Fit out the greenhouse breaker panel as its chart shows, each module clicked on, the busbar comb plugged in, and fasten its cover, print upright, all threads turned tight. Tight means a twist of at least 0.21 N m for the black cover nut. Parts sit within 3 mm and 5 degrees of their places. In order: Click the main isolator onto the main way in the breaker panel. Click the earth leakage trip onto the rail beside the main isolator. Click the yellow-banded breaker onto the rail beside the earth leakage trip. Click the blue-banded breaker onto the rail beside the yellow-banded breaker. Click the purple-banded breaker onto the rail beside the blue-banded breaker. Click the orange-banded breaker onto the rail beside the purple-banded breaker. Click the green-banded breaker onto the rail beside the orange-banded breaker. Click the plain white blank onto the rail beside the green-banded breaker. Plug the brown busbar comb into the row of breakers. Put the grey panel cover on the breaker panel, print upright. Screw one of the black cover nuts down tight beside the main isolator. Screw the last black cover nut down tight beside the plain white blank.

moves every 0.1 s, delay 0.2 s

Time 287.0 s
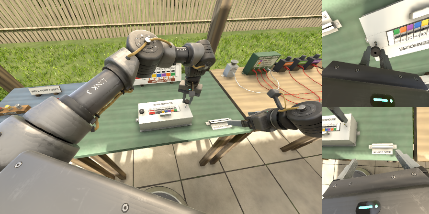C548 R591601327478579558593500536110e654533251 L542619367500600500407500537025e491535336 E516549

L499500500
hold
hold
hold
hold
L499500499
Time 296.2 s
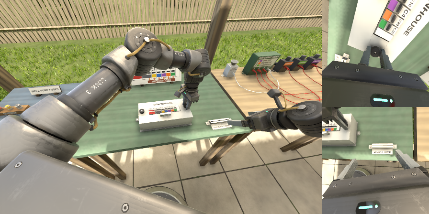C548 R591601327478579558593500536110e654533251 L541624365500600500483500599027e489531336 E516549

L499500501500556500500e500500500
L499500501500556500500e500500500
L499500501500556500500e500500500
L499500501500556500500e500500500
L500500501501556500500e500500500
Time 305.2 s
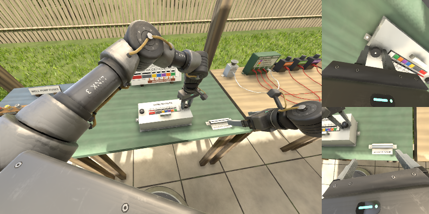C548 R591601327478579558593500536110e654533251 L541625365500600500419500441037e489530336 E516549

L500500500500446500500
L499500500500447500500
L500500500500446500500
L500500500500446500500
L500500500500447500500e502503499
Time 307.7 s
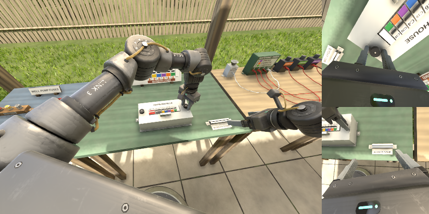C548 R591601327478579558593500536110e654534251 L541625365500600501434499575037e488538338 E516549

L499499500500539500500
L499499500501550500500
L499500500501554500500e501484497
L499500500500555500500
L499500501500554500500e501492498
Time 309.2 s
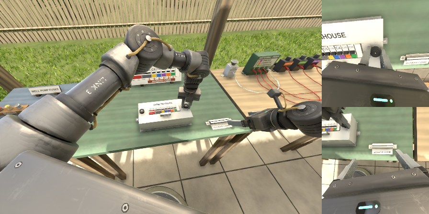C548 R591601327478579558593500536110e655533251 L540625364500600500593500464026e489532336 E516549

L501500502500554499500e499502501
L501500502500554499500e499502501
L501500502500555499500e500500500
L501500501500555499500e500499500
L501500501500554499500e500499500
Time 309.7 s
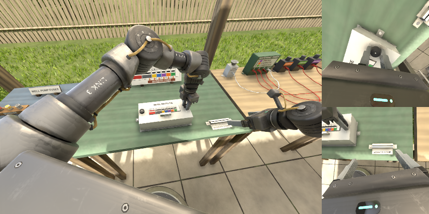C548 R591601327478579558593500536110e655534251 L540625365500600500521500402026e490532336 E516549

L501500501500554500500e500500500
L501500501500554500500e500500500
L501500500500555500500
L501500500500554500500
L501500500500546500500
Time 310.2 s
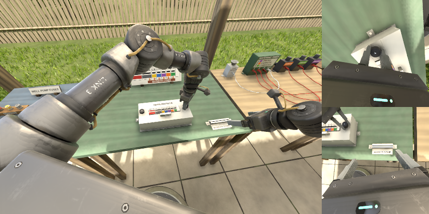C548 R591601327478579558593500536110e655534251 L540625365500600500429500429026e490531336 E516549

L501500500500535500500
L500500500500520500500
hold
hold
L500500500500487500511
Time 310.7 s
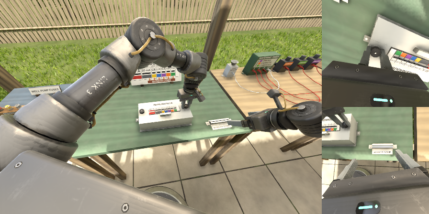C548 R591601327478579558593500536110e654534251 L540625365500600500403500474026e491527334 E516549

L500500500500472500500
L501500500500459500500
L501500500500451500500
L501500500500447500500
L501500500500446500500
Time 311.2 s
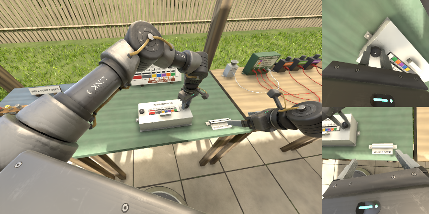C548 R591601327478579558593500536110e655534251 L540625365500600500431500428026e490531336 E516549

L500500500500445500500
L500501500500445500500
L500500500500446500500
L499500499500446500500
L500500500500447500500e499503501
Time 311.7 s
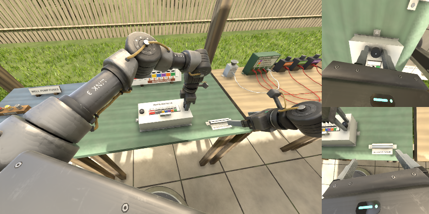C548 R591601327478579558593500536110e654534251 L541625365500600500523500403037e489537337 E516549

L500500500500446500500e500499500
L500500500500446500500e500499500
L500500500500445500500e500499500
L500500500500446500500e500499500
L500500500500446500500e500500500
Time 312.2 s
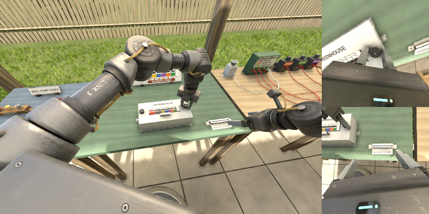C548 R591601327478579558593500536110e654534251 L540625365500600500594500466037e488538338 E516549

L500500500500446500500e500500500
L500500500500446500500e500500500
L500500499500446500500e500500500
L500500499500446500500e500499500
L499500500500446500500e500501500
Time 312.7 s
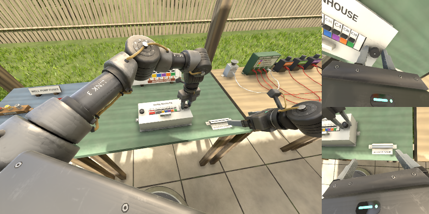C548 R591601327478579558593500536110e654534251 L541625365500600500580500560037e488538337 E516549

L500500500500446500500e500500500
L500500500500446500500e500499500
L500500499500446500500e500500500
L500500500500445500500e500500500
L500500500500447500500e500500500
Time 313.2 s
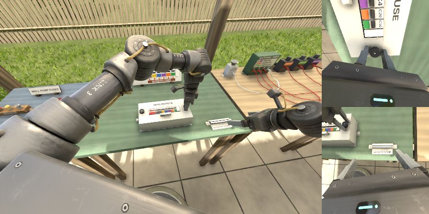C548 R591601327478579558593500536110e654534251 L541626365500600500494500600037e488538337 E516549

L500500500500455500500
L500500500500467500480e500499500
L500500500500493500500
L500500500500519500500
L499500500500539500500
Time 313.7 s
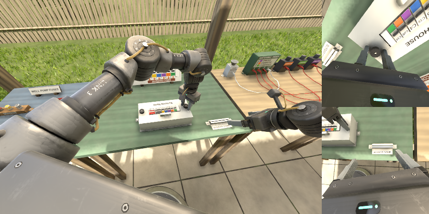C548 R591601327478579558593500536110e654534251 L541625365500600500436500577025e489537337 E516549

L499500500500550500500
L499500500500554500500e501485497
L499500500500554500500e500489498
L499500501500554500500
L499500501500553500500e500499500
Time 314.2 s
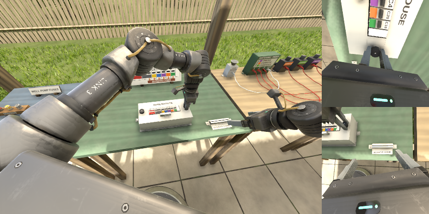C548 R591601327478579558593500536110e654534251 L541625365500600500516500599025e489532336 E516549

L499500501500554500500e499502501
L499500501500554500500e499502501
L499500501500554500500e500500500
L499500502500554500500e500500500
L500501502500555500500e500501500
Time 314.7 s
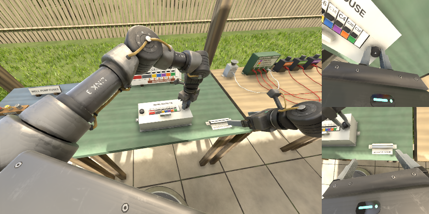C548 R591601327478579558593500536110e654534251 L541625364500600500591500542025e489532336 E516549

L500501502500552500500
L500501502500540500500e499499500
L500501502500527500500
L500501502500520500500
L500501502500519500500e500500500
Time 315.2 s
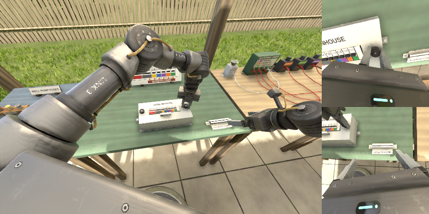C548 R591601327478579558593500536110e654534251 L540625365500600500594500465025e489531336 E516549

L500501502500518500500
L500501502500520500500e499503501
L500501502500533500500e499503501
L501501502500544500500e500501500
L501501501500538500500e500501500
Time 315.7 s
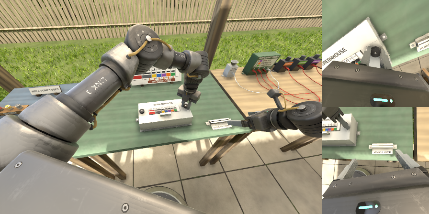C548 R591601327478579558593500536110e654534251 L540625365500600500571500430025e489532336 E516549

L501501501500526500500
L501501501500520500500
L501501501500519500500e500500500
L501501501500519500500
L501501501500519500500e500501500
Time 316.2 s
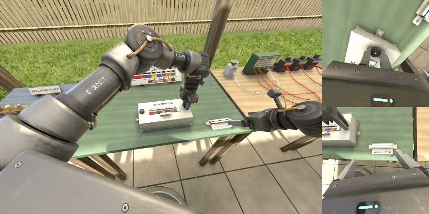C548 R591601327478579558593500536110e655534251 L540625365500600500528500404025e489532336 E516549

L501501501500524500500e499504501
L501501501500529500500
L501501501500523500500
L501501501500514500500e500501500
L501501501500510500500
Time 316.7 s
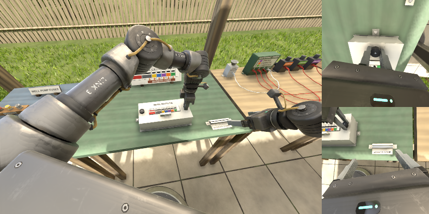C548 R591601327478579558593500536110e655534251 L540625365500600500488500401025e490531336 E516549

L501501501500510500500
L501501501500510500500
L501501501500512500500
L501501501500524500500e499503501
L501501500500535500500
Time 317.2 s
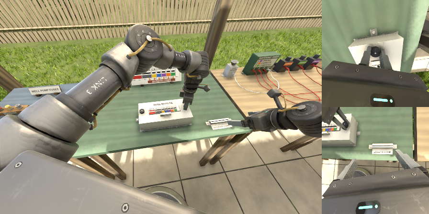C548 R591601327478579558593500536110e655534251 L540625365500600500470500405025e490531336 E516549

L501501500500531500500e500500500
L501501500500522500500
L501501500500517500500e500501500
L501501500500515500500
L501501500500515500500
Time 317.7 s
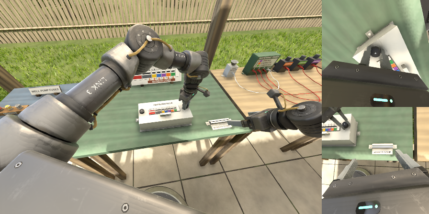C548 R591601327478579558593500536110e655534251 L540625365500600500430500428025e489531336 E516549

L501501500500518500500
L501501500500528500500
L501501500500537500500
L500501500500537500500
L500501500500529500500
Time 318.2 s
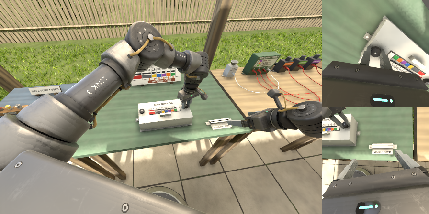C548 R591601327478579558593500536110e655534251 L541625365500600500406500465025e491529335 E516549

L500501500500517500500
L500501500500507500500
L500500500500498500500
hold
hold
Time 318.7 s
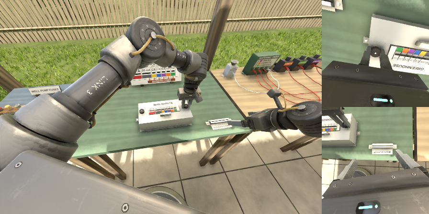C548 R591601327478579558593500536110e654534251 L541625365500600500400500490025e491527334 E516549

hold
hold
L500500500500499500515
hold
hold
hold
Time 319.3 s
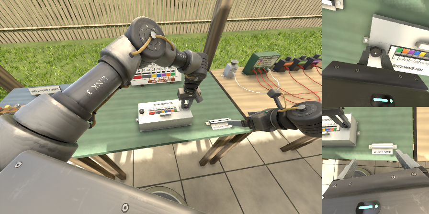C548 R591601327478579558593500536110e654534251 L541625365500600500401500489040e491527334 E516549

L499496500
L499482500
L497467498500500500510
L489458492
L482457486
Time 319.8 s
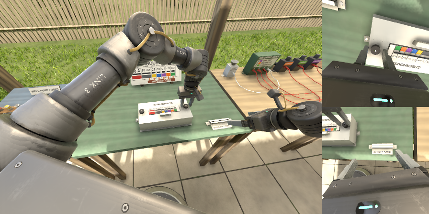C548 R591601327478579558593500536110e654534251 L540618364500600500401500488041e489521333 E516549

L477461482
L475469480
L477477482
L483484486
L490492492
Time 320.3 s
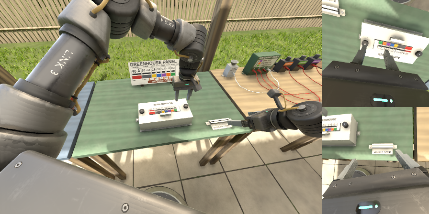C548 R591601327478579558593500536110e655534251 L529600356500600501401501488050e475503333 E516549

hold
hold
hold
L500500500
hold
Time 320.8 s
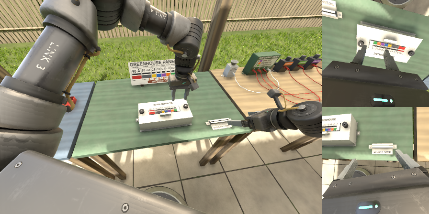C548 R591601327478579558593500536110e654534251 L526598354500600500401500488050e472501333 E516549

hold
hold
hold
hold
hold
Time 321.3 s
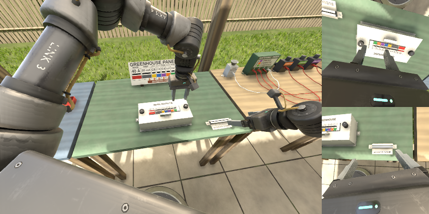C548 R591601327478579558593500536110e654534251 L527598354500600500401500488050e472501333 E516549

hold
hold
hold
hold
hold
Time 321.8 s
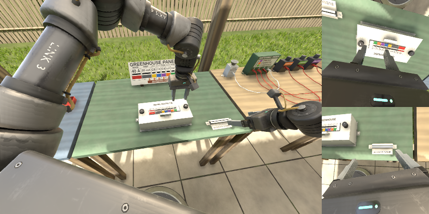C548 R591601327478579558593500536110e654534251 L527598354500600500401500488050e472501333 E516549

done
